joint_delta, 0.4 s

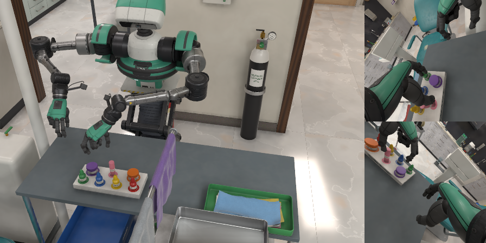R joints 89 77 -85 124 62 -60 44, 484 -246 145, 1 0 -100, 99 17 1, 56, tips 15 11 124, 23 82 125, 6 82 125, -10 40 66, -22 39 59. L joints 92 21 -87 82 79 -54 11, 566 -63 144, 1 0 -100, -62 79 0, 65, tips 15 -7 124, 24 -87 125, 6 -87 125, -9 -40 66, -21 -39 59. Torso joints 258. Base. Camera 1620 497 1115, -79 -16 -59, -20 98 1

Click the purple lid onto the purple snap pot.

Rt500500500i500500500m500500500r500500500l500500499 L507632497672430473642507t500503500i500496500m500496500r500500500l500500499 B500500500
